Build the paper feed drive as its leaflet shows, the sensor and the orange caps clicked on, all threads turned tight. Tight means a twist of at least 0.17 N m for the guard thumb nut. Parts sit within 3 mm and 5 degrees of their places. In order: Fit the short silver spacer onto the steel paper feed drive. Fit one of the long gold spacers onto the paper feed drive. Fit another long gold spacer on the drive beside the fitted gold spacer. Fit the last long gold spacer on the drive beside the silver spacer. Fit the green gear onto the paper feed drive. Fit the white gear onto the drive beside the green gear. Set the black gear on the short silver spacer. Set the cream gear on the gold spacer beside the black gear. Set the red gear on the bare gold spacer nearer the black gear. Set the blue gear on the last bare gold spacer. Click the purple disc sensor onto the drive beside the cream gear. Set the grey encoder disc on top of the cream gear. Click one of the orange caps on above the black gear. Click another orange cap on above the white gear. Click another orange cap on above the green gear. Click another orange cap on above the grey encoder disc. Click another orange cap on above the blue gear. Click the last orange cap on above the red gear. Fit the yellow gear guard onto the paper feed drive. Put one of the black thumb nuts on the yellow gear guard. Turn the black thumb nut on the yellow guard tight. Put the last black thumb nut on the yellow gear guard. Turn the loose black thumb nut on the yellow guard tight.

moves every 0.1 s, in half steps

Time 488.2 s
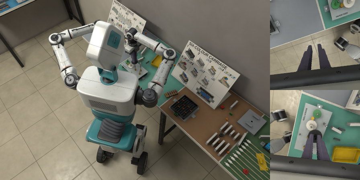C555 R481814534501600500564500577011e539755487 L425807550500600500550500413019e357741517

R500506502
hold
hold
R502506498
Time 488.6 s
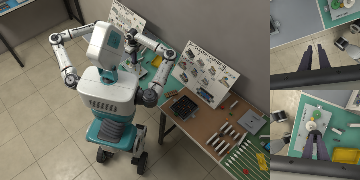C555 R481815534500600500564500577011e539756487 L425807550500600500550500413019e357741517

R501512496
R502514498
R500512500
R500510500
